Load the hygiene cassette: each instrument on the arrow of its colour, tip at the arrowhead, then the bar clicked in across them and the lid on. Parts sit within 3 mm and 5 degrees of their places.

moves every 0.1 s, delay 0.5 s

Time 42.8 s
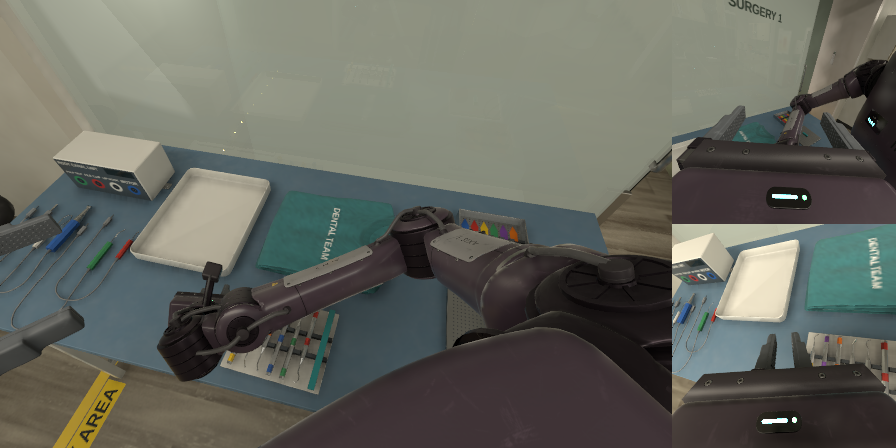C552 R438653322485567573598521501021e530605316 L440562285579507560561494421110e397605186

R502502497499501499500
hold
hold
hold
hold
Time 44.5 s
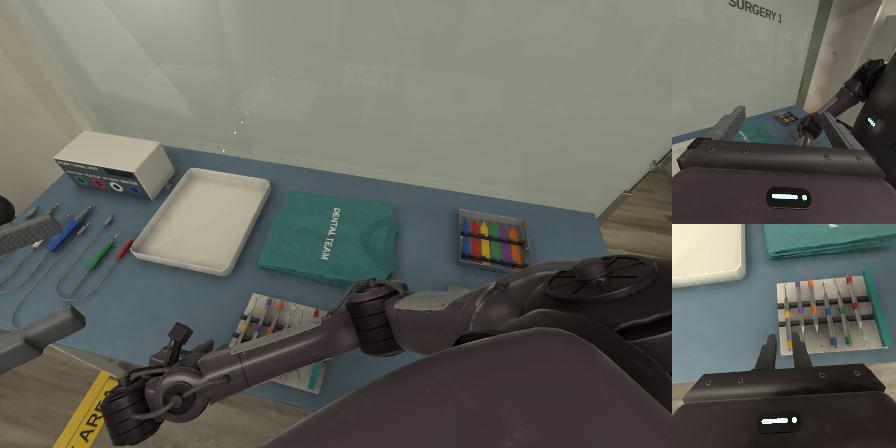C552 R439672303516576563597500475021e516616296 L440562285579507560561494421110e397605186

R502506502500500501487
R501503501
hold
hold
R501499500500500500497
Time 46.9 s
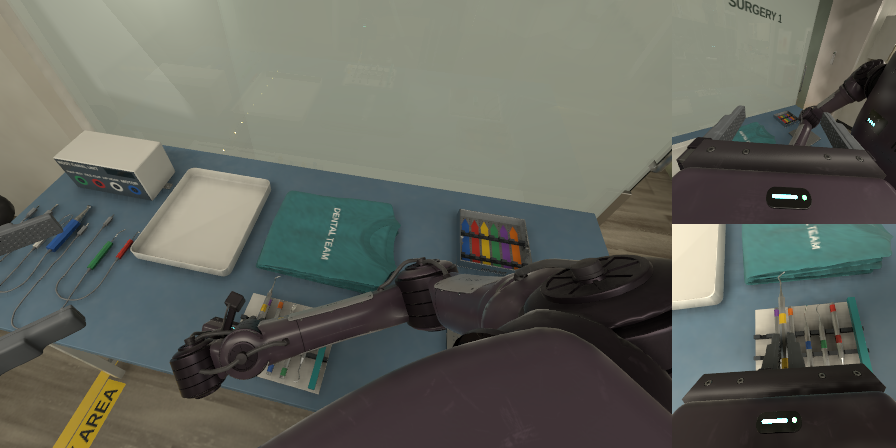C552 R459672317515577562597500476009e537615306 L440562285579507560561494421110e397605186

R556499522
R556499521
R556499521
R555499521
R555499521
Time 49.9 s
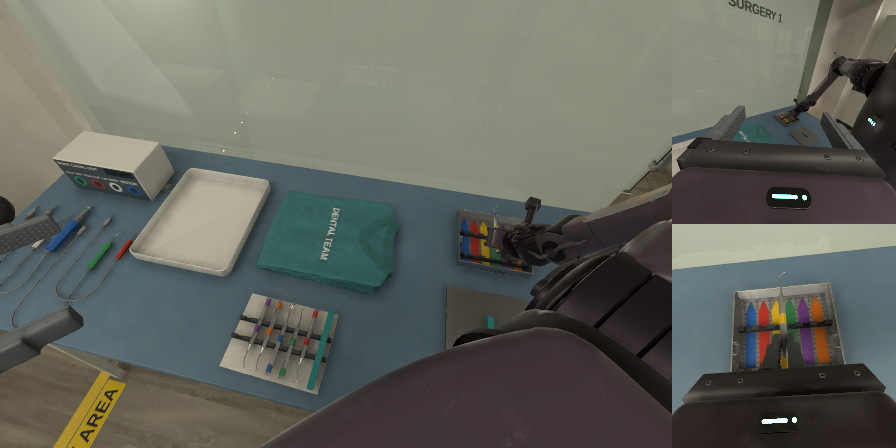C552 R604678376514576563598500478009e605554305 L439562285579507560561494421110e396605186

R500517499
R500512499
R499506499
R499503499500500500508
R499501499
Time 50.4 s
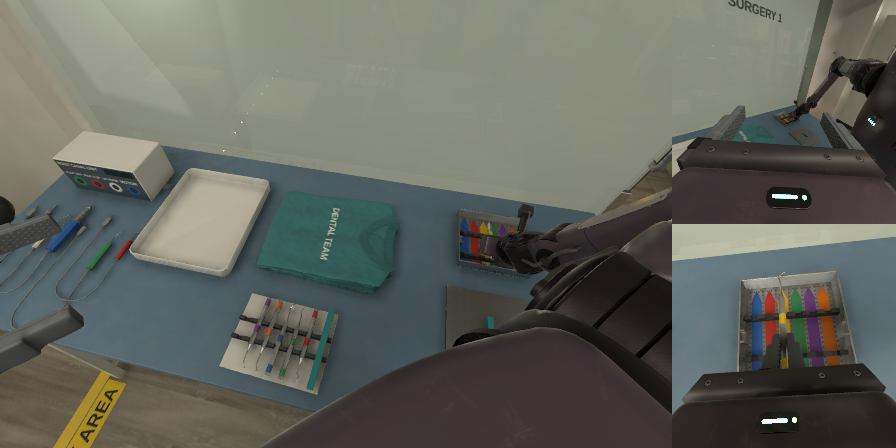C552 R599681372514576563598500478009e605556305 L439562285579507560561494421110e396605186

hold
hold
hold
hold
hold
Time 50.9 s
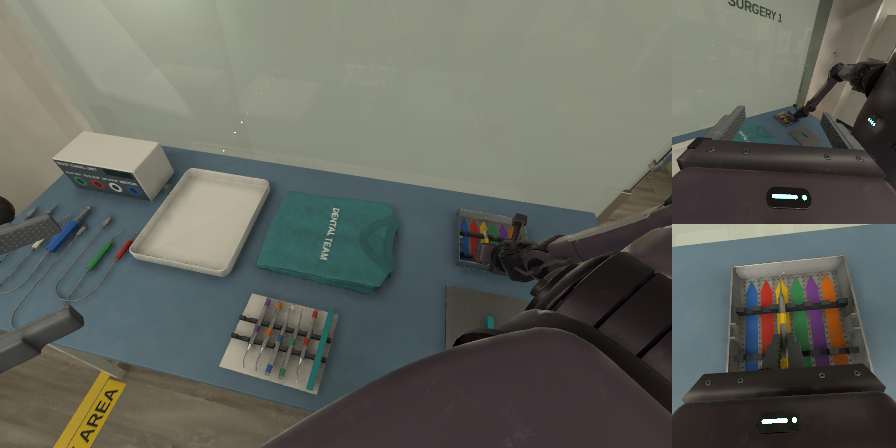C552 R599688372514577563598500478009e605563304 L439562285579507560561494421110e395605186

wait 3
R499499498
R499499497
hold
hold
R500499499
R500497499
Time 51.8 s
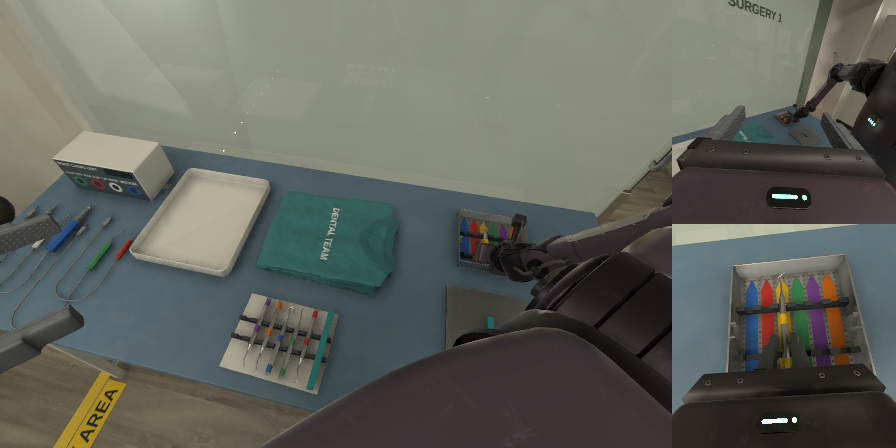C552 R599688372514577563598500478017e605563304 L439562285579507560561494421110e395605186

R499487497
R498476494
R497469493
R492469490500500500504
R478475484
R464483477
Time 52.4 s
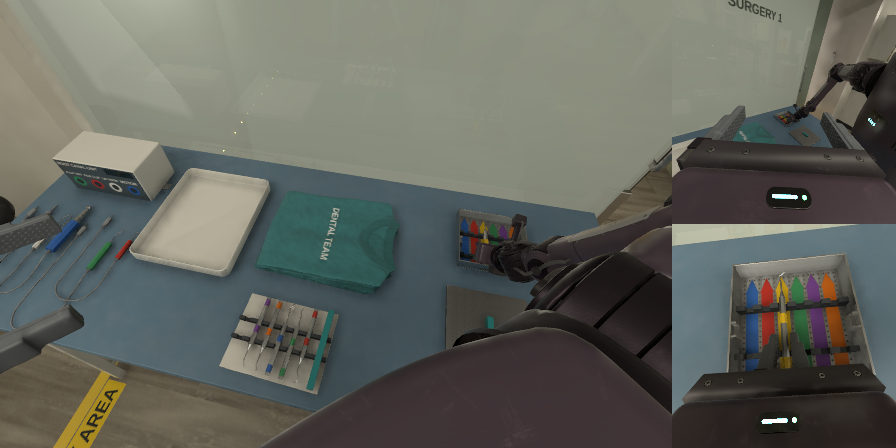C552 R599687372514577563598500478017e605563304 L439562285579507560561494421110e395605186

R454491473
R449496472500501500500
R448498471
R448498471499500500500
R448498471
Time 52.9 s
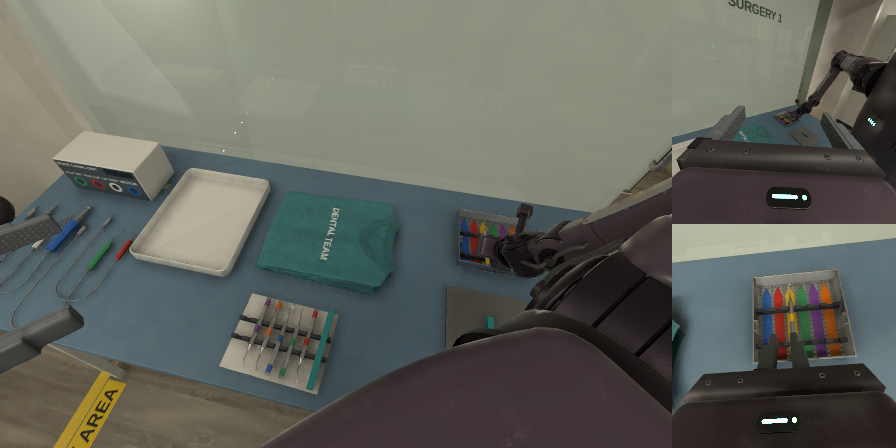C552 R591673366514577563598500478018e604547306 L439562285579507560561494421110e395605186

R448499470
R448499471
R451498472
R462498477499501500500
R474499484
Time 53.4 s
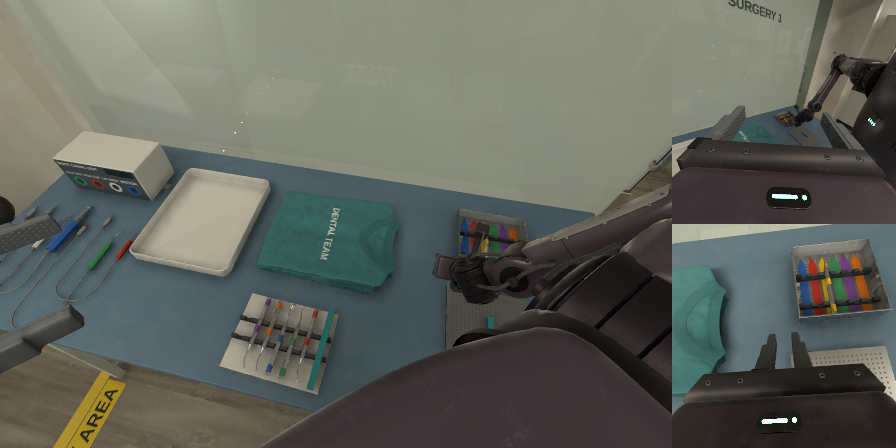C552 R564671350515577562597500477021e604552306 L440562285579507560561494421110e396605186

R479500488
R480499489
R480499488501500501500e471518524
R479499487e467513528
R479499487500500500500
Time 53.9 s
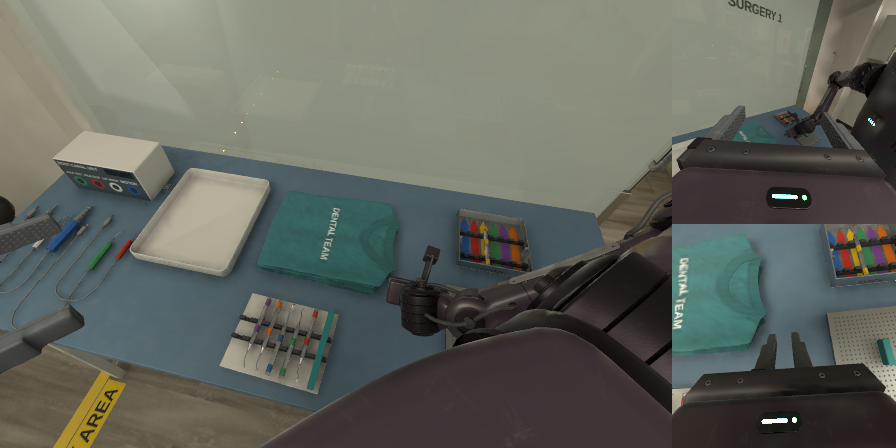C552 R539670337515578561597499476021e603574303 L440562285579507560561494421110e396605186

R480499488
R480499486e475502517
R476498484e473507513
R464498478
R453498472
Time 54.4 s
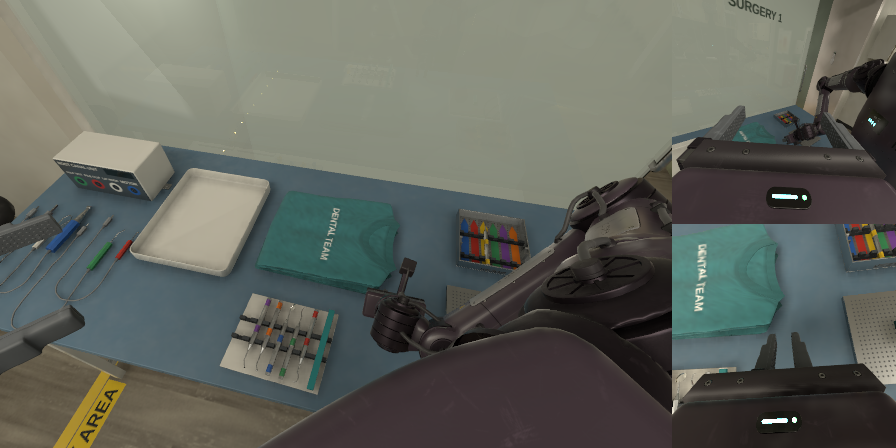C552 R527670330514578561597501477021e590584314 L440562285579507560561494421110e396605186

R448498470499501500500
R448498470e449529495
R449498470e448526491
R449498470e451525485
R449500470499500500500e454524480
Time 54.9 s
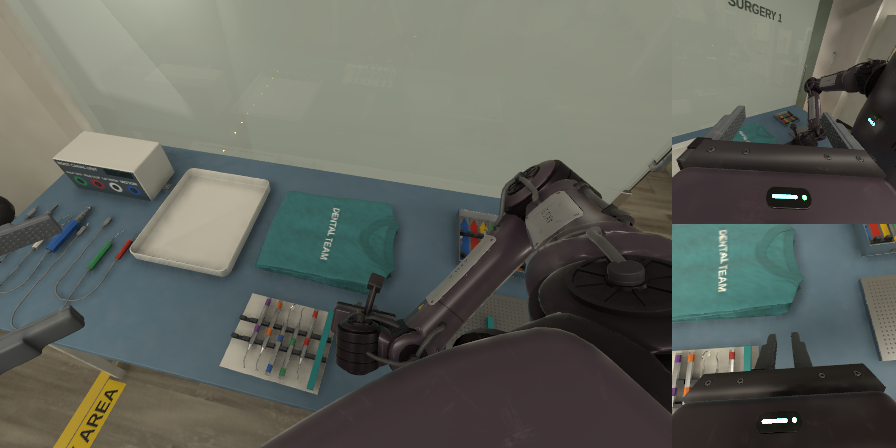C552 R511670321514578561597500477021e571586325 L440562285579507560561494421110e396605186

R455505474e460522477
R469517482499500501500e475520477
R484523490
R495515496
hold
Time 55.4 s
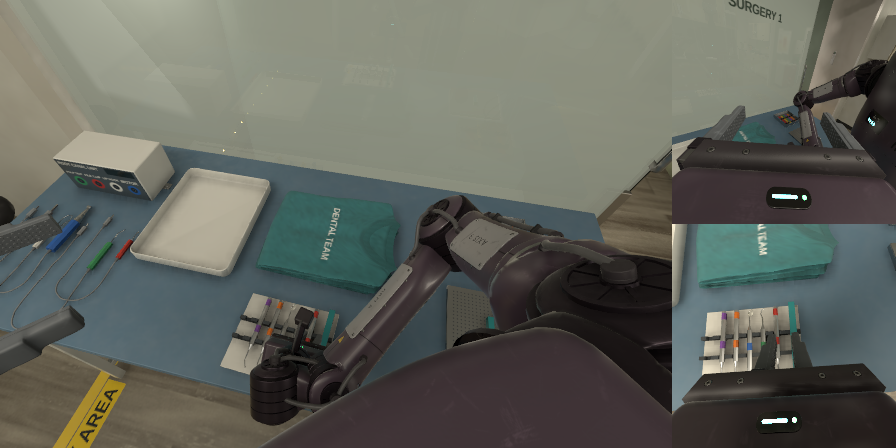C552 R482669305515578560597500476021e543601322 L440562285579507560561494421110e396605186

hold
hold
hold
hold
R502500501
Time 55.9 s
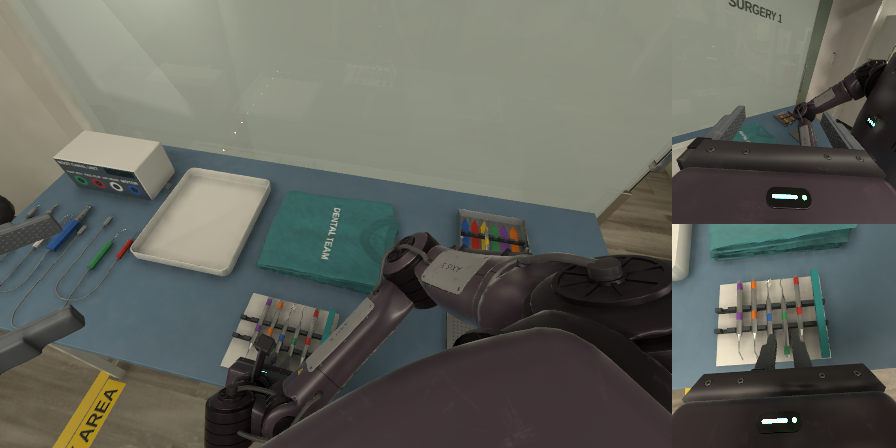C552 R470676298515579560597500475021e530610312 L440562285579507560561494421110e397605186

hold
hold
hold
R504512505
R506524510
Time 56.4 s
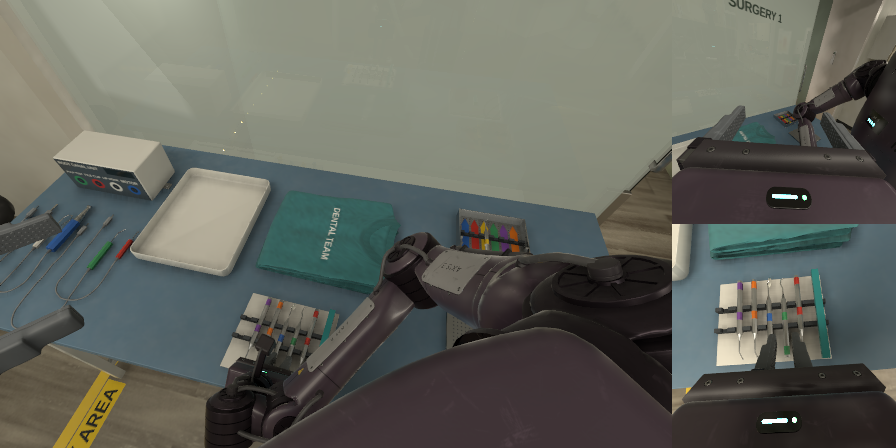C552 R470676298515579559597500476021e530610311 L440562285579507560561494421110e397605186

R505523510
R503517507
R503511504
R502507502500500500487
R501503501
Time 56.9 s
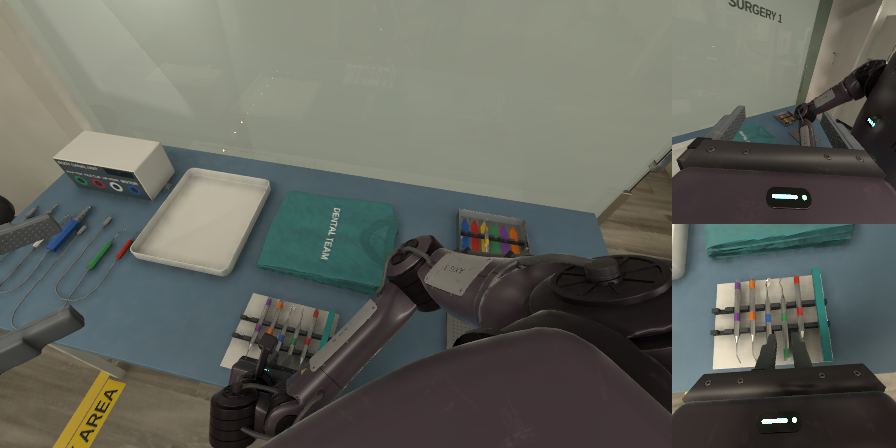C552 R471680300515579559597500476021e532611311 L440562285579507560561494421110e397605186

R501501500
hold
hold
R501500500500500500497
hold
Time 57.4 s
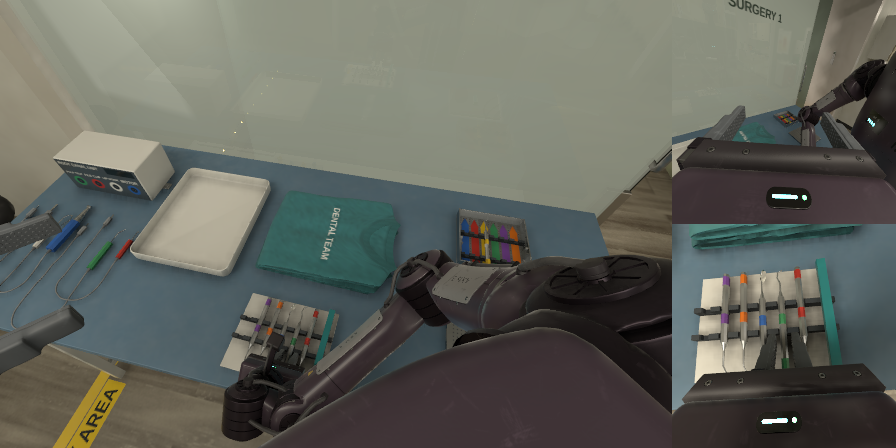C552 R472688303515579559597500475021e535614307 L440562285579507560561494421110e396605186

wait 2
R502488499
R502475500
R504468502e498484519
R510468504
R526476511
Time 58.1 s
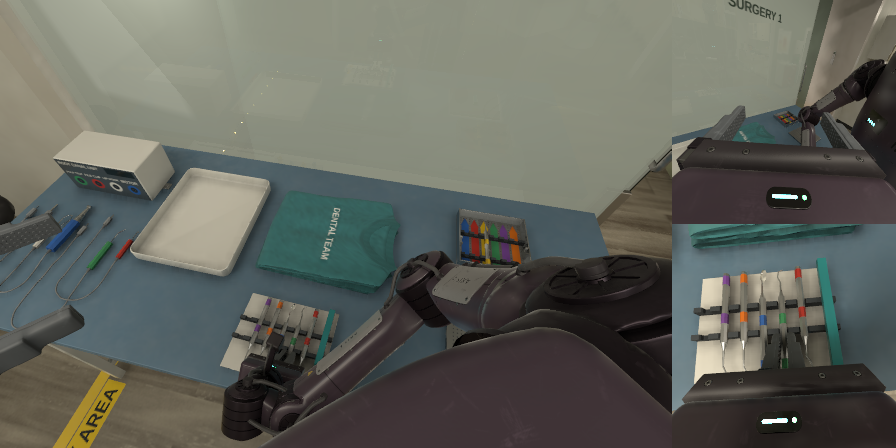C552 R471688304515579559597500475009e535615306 L440562285579507560561494421110e396605186

R542486520
R551493525e544478519
R555497526e548476514
R555499526e552477507
R554499526e554477501
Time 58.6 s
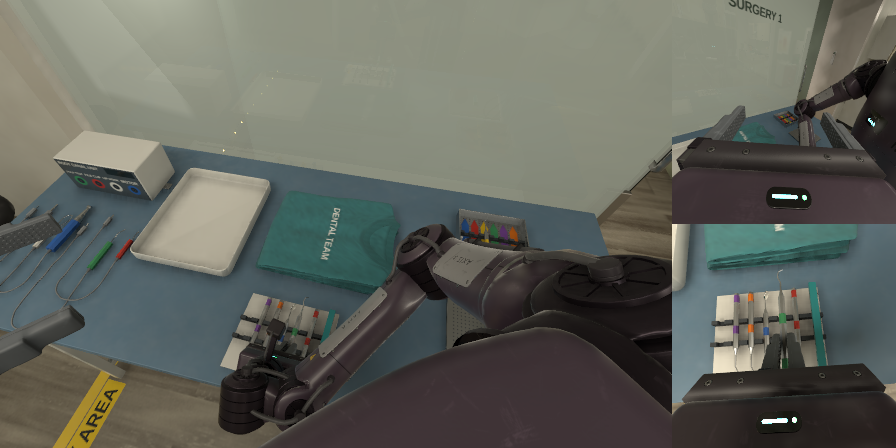C552 R475674305515579559597500476009e536608314 L440562285579507560561494421110e397605186

R554499526501499500500e556477493
R552499524e555482483
R541499518500500500500e543492478
R528500512
R522500510
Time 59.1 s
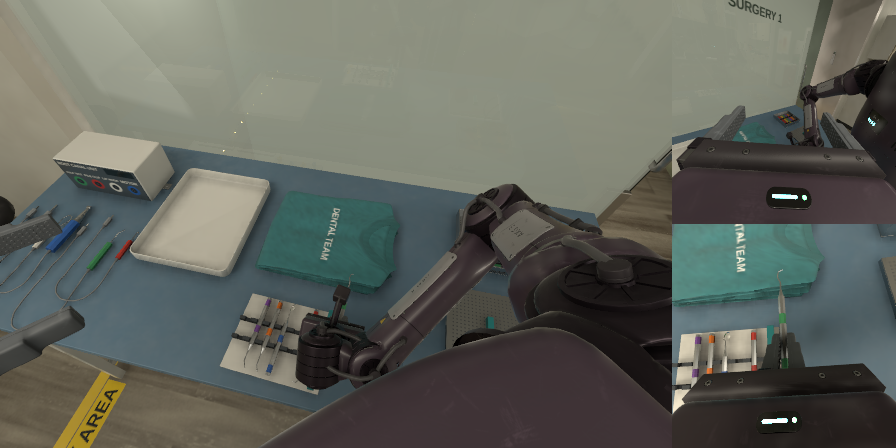C552 R502672319515579559597500476009e560596323 L440562285579507560561494421110e396605185

R521499510e532496471
R521499510e531490471
R522499511e528486473
R524499511e525480479
R524499511e520476487
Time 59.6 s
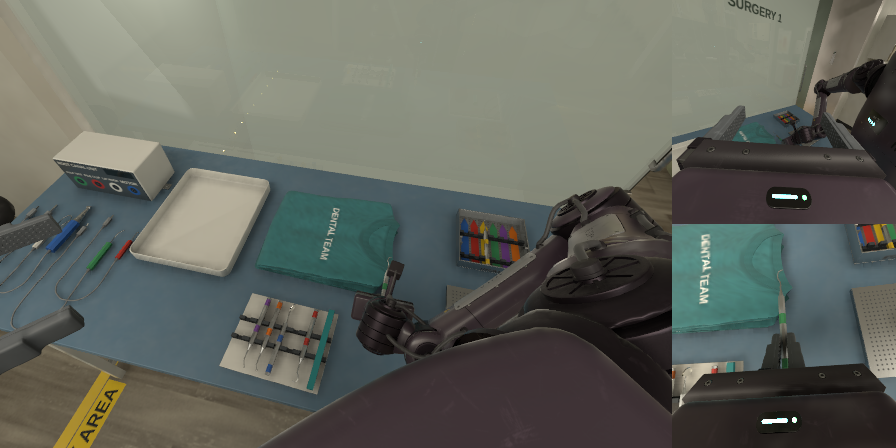C552 R524672330514579559597500476009e585588314 L440562285579507560561494421110e396605186

R523498511e513474496
R528498513501499500500e508466506
R540499519e504452515
R550499524
R554499525
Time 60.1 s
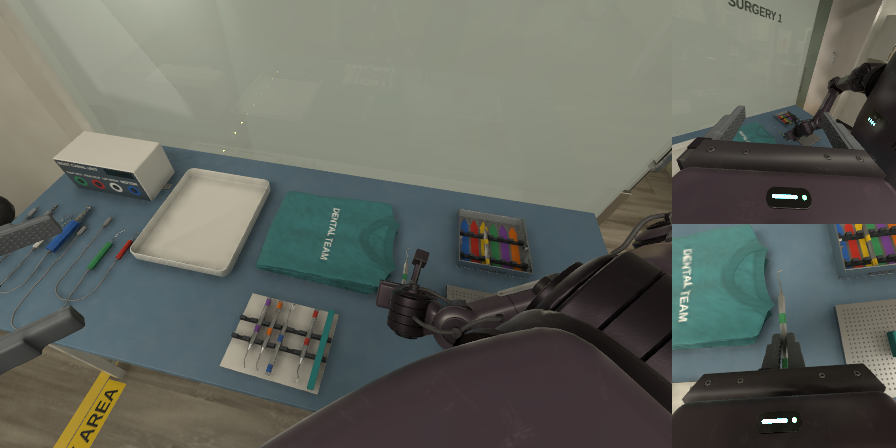C552 R537672336515579559597500476009e602582300 L440562285579507560561494421110e396605186

R554499525
R554499525
R554498526500500500500
R554497525
R554498525
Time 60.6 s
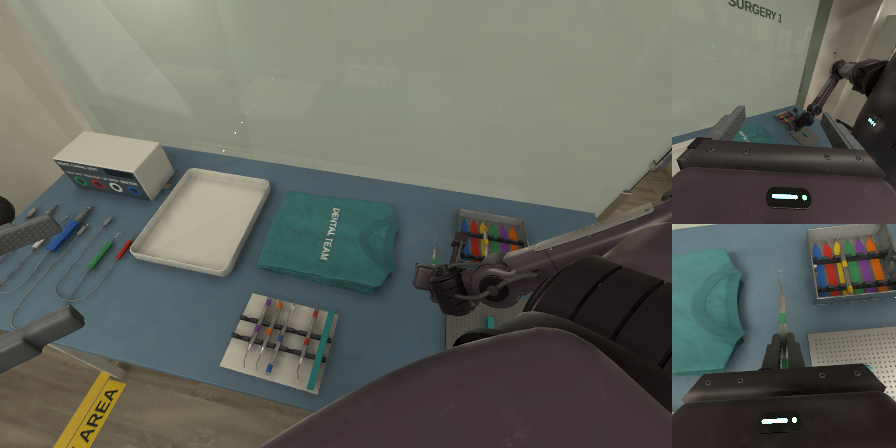C552 R558671347514579560597500477009e605559305 L439562285579507560561494421110e396605186

R554500525
R547506522500499500500
R532518514
R518523507
R507513501
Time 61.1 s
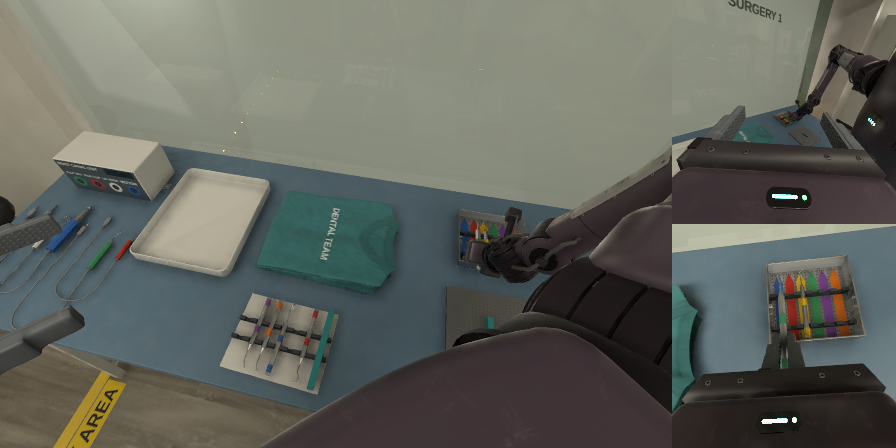C552 R588671362514579560597500477009e599541312 L440562285579507560561494421110e396605186

R500502499
hold
hold
hold
hold
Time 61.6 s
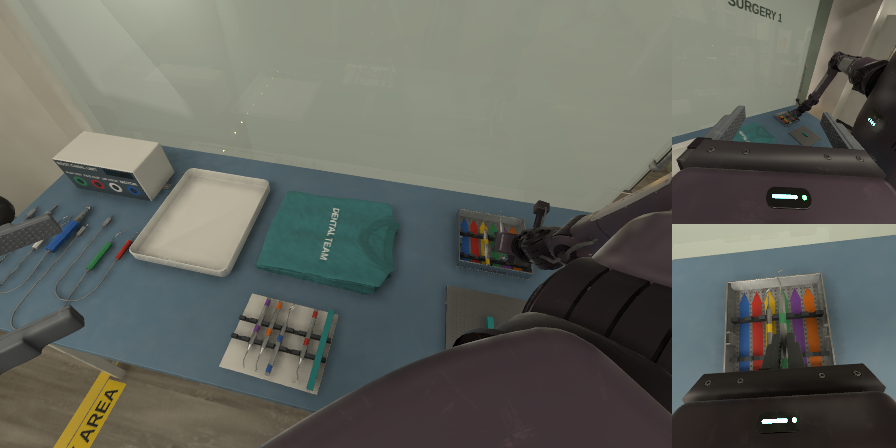C552 R606679371513579560598500478009e602549309 L439562285579507560561494421110e395605185

R500499498
R499498497
hold
hold
R499499499
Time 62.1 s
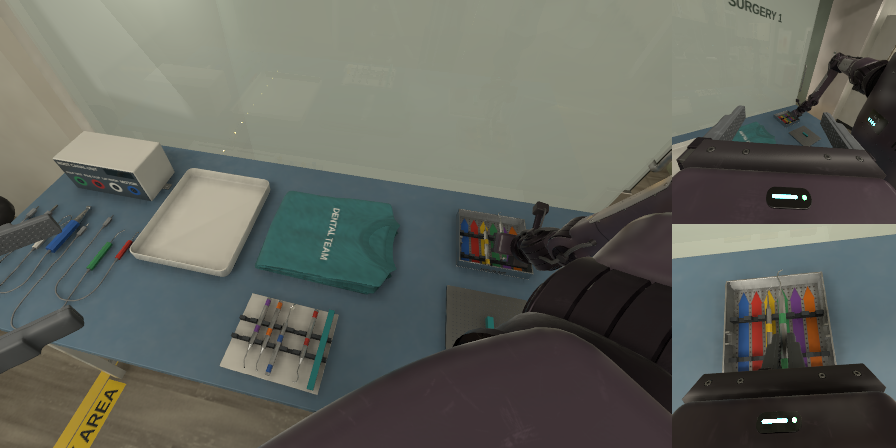C552 R606679371513579560598500478009e602550308 L439562285579507560561494421110e396605185

R500500499
R500508499
R500518499
R500519498
R500514498
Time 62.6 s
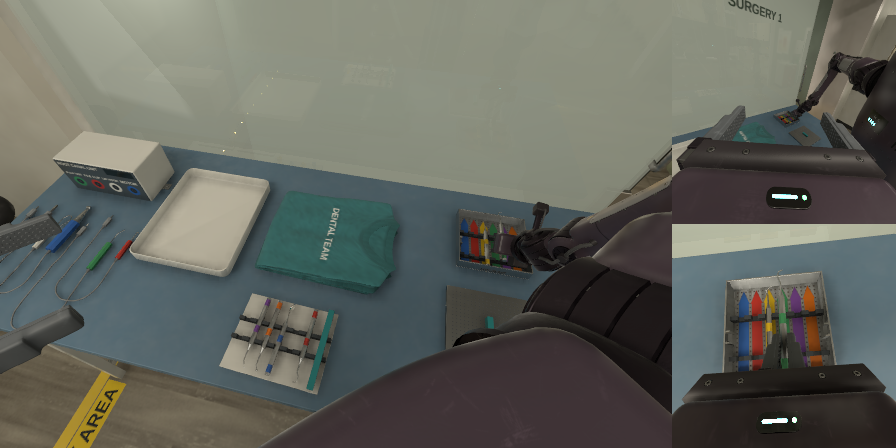C552 R606679371513579560598500478009e602550308 L439562285579507560561494421110e396605186

R500508499
R499504499500500500508
R499501499
R500500499
R500500499
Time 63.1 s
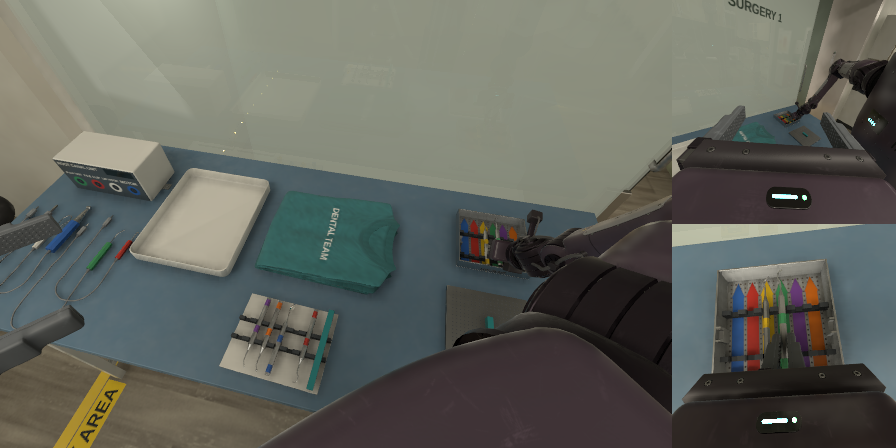C552 R606686371513579560598500478009e605558305 L439562285579507560561494421110e395605185

hold
hold
hold
hold
hold
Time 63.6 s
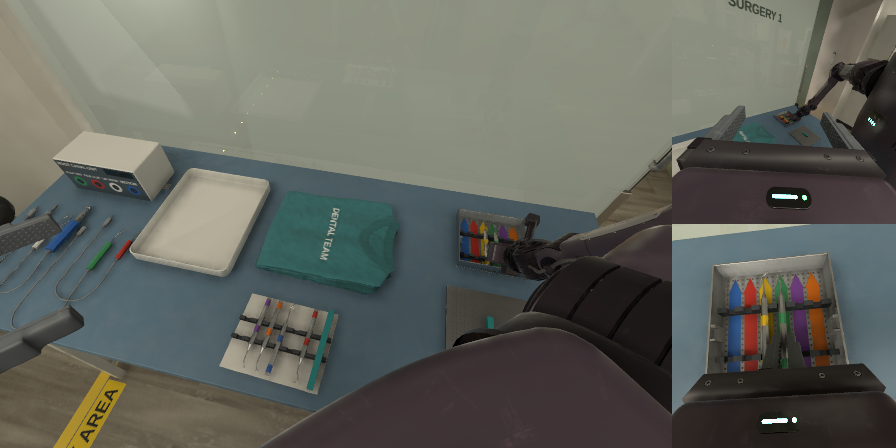C552 R606688371513579560598500478010e606562303 L439562285579507560561494421110e396605186

R499486497
R499474495
R496469493
R491469490499500500504
R478475485498500500500
R463483478496500501500
R453491474494500501500
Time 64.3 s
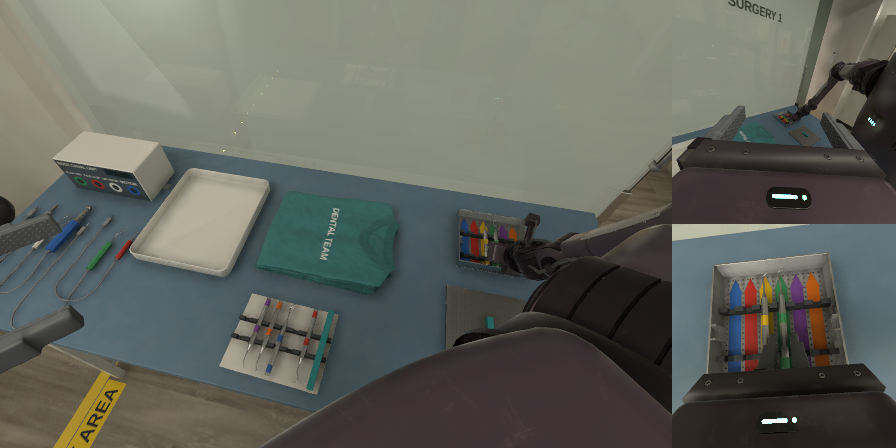C552 R605686370513579560598500478017e605559304 L439562285579507560561494421110e395605186

R449497473493500501500
R447499472493500502500
R447499472493500502500
R447499472493500502500
R447499472493500502500
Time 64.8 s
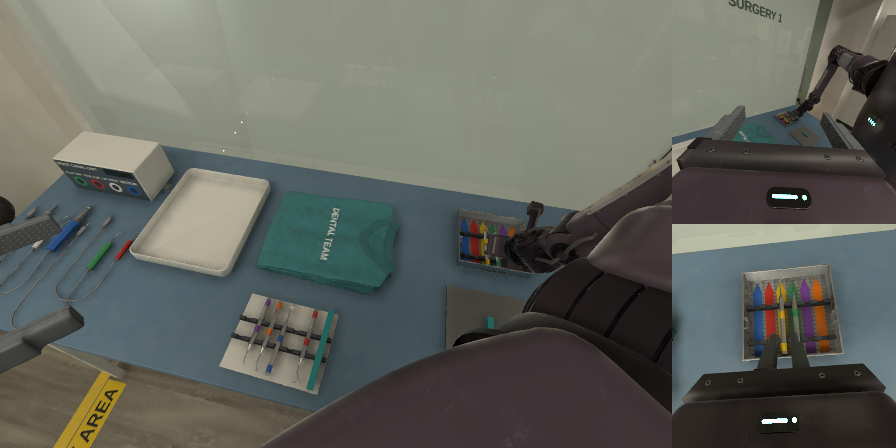C552 R596673364513581557598500478020e598540312 L439562285579507560561494421110e396605185

R447498472493500502500
R447498472493500501500
R448499472493500501500
R449500472493500501500
R448500471493500501500
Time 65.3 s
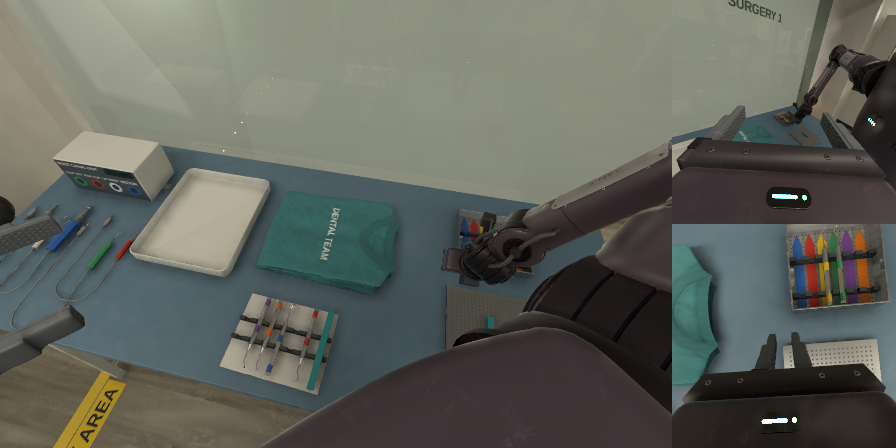C552 R567672349510588546598500478021e600542311 L440562285579507560561494421110e396605186

R448499472493500502500
R459499479494499501500e462545509
R472500485496499500500e470508530
R479500488497500500500e475488540
R482500488497501501500e475484538
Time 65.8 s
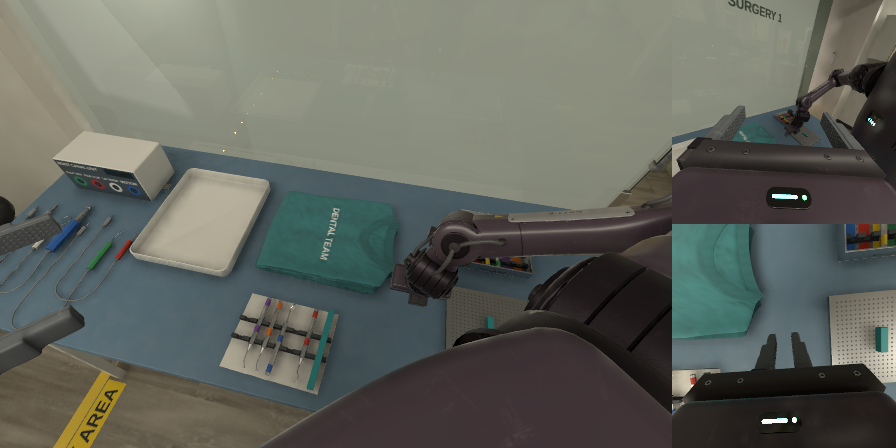C552 R538671334508594534598500478021e604576301 L440562285579507560561494421110e396605186

R481499488497500501500e473485534
R475499485496500501500e466486533
R469499483495500501500e459488531
R466499482495500501500e455491526
R460498479495500501500e449493523
